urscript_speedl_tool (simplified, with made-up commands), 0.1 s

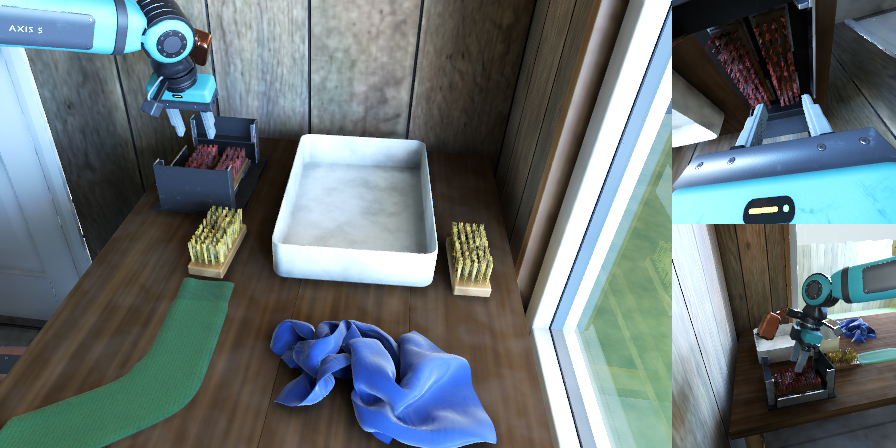R -257 468 938, 4 94 33, -99 0 13, 49. Base. Camera 587, 2 59 81, 100 -3 0

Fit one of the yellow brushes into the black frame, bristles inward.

speedl(in_tool([0.206, -0.083, -0.094, 0.05, 0.03, 0.03]), a=5)
rq_move(123)
set_base([0.000, 0.000, 0.00])
